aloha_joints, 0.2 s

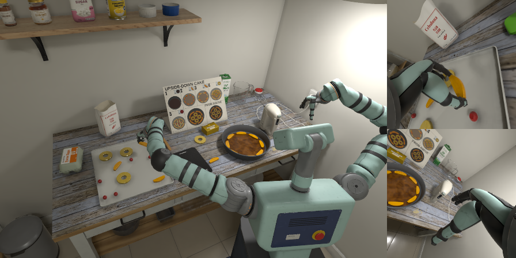R joints 137 81 -76 108 -118 113 -158, 470 -197 342, 0 0 -100, 100 0 0, 81, tips 13 -10 103, 18 89 104, 3 90 105. L joints 98 91 -96 71 95 -74 90, 575 619 76, 0 0 -100, -50 -87 0, 39, tips 12 -4 105, 13 -74 105, 6 -37 54. Torso joints 166. Base. Camera -410 458 964, 78 -9 -62, -9 -100 4
[1.710, 1.591, -1.678, 1.234, 1.656, -1.290, 1.569, 0.48, 0.012, -0.004, 0.105, 0.013, -0.074, 0.105, 0.006, -0.037, 0.054, 2.393, 1.412, -1.329, 1.891, -2.057, 1.972, -2.763, 1.00, 0.013, -0.010, 0.103, 0.018, 0.089, 0.104, 0.003, 0.090, 0.105, 0.166, 0.000, 0.000, 0.000]

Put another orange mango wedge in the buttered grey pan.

[1.802, 1.577, -1.706, 1.290, 1.678, -1.337, 1.565, 0.30, 0.013, -0.012, 0.105, 0.014, -0.067, 0.105, 0.006, -0.037, 0.054, 2.392, 1.412, -1.330, 1.892, -2.057, 1.970, -2.763, 1.00, 0.013, -0.010, 0.103, 0.018, 0.089, 0.104, 0.003, 0.090, 0.105, 0.166, 0.000, 0.000, 0.000]
